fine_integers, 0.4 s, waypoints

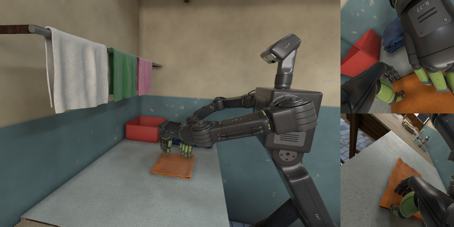R 428 -110 27, 0 0 -100, 10 100 0, 34, tips 15 23 124, 21 71 125, 4 72 125, -12 72 122, -27 74 109. L 561 -108 26, -1 -1 -100, -22 98 0, 34, tips 15 -23 124, 21 -71 125, 4 -71 125, -13 -72 122, -27 -74 110. Base. Camera 325 858 487, 23 -95 -21, -97 -24 4
42777,-11019,2693,1558,31359,32,3366,1474,2260,12388,2108,7084,12544,415,7169,12518,-1219,7162,12152,-2715,7367,10910,56108,-10765,2604,3445,-31127,73,3370,1524,-2270,12441,2105,-7148,12504,398,-7133,12486,-1268,-7161,12161,-2748,-7392,10963,0,0,0

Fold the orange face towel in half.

42744,-10997,2311,1548,31355,37,3395,1486,2227,12394,2105,7104,12548,416,7150,12589,-1222,7156,12156,-2702,7353,10909,56099,-10769,2188,3453,-31123,71,3379,1535,-2237,12447,2102,-7084,12504,396,-7066,12454,-1271,-7154,12165,-2742,-7376,10963,14,2,1
